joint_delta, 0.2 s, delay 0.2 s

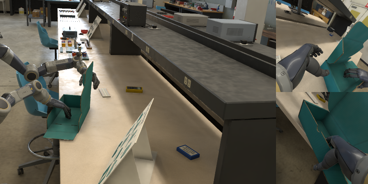R joints 71 61 -112 121 22 -58 50, 425 -160 892, 9 1 -100, 96 28 9, 89, tips 15 -5 124, 22 98 126, 6 99 124, -12 99 122, -27 96 106. L joints 12 52 -17 49 78 -78 -3, 620 35 1014, -36 -80 -48, -91 41 -1, 68, tips 15 -5 125, 21 -89 125, 4 -88 125, -13 -89 122, -27 -90 109. Torso joints 607. Base. Camera 278 -1758 1623, 33 88 -33, 94 -33 7

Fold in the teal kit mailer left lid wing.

R477506499475550489488485t500500500i500500500m500474502r500501500l499503499 L456580493291509488310500t500500500i500501500m500500500r500500500l500499500 T499 B500500500
